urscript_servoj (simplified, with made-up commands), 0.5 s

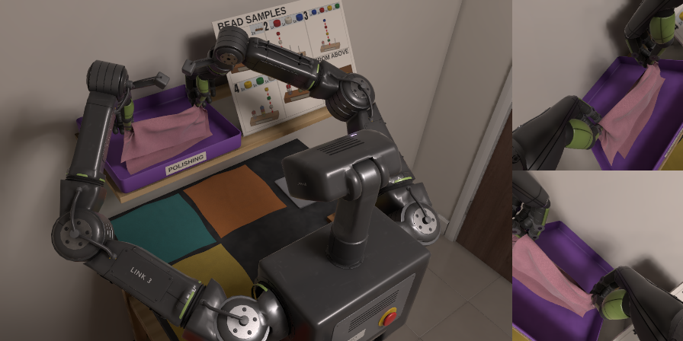R joints 122 11 -86 62 87 -86 46, 573 -11 451, 2 0 -100, 99 12 2, 0, tips 19 52 119, 24 60 127, 6 45 124, -13 47 121, -28 49 109. L joints 111 34 -67 72 -97 92 -160, 571 182 451, 2 -1 -100, -94 33 -3, 0, tips 17 -52 119, 23 -61 128, 3 -46 124, -13 -47 122, -28 -49 109. Torso joints 397. Base. Camera -353 470 1119, 62 -44 -65, -56 -82 2
right: servoj([2.1369, 0.1840, -1.5039, 1.0840, 1.5131, -1.5081, 0.7982])
right: rq_move(255)
right: set_thumb([0.019, 0.052, 0.119])
right: set_index([0.024, 0.060, 0.127])
right: set_middle([0.006, 0.045, 0.124])
right: set_ring([-0.013, 0.047, 0.121])
right: set_little([-0.028, 0.049, 0.109])
left: servoj([1.9406, 0.5869, -1.1653, 1.2558, -1.6975, 1.6097, -2.7932])
left: rq_move(255)
left: set_thumb([0.017, -0.052, 0.119])
left: set_index([0.023, -0.061, 0.128])
left: set_middle([0.003, -0.046, 0.124])
left: set_ring([-0.013, -0.047, 0.122])
left: set_little([-0.028, -0.049, 0.109])
set_torso([0.397])
set_base([0.000, 0.000, 0.0000])

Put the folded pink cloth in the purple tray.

right: servoj([2.0856, 0.1536, -1.5170, 1.0114, 1.4877, -1.4696, 0.7542])
right: set_thumb([0.020, 0.077, 0.103])
right: set_index([0.019, 0.033, 0.114])
right: set_middle([0.005, 0.038, 0.120])
left: servoj([1.9010, 0.5616, -1.1843, 1.1966, -1.7200, 1.5601, -2.8344])
left: set_thumb([0.021, -0.077, 0.104])
left: set_index([0.019, -0.031, 0.114])
left: set_middle([0.005, -0.039, 0.119])
left: set_ring([-0.013, -0.048, 0.122])
set_base([0.000, 0.000, -0.0005])
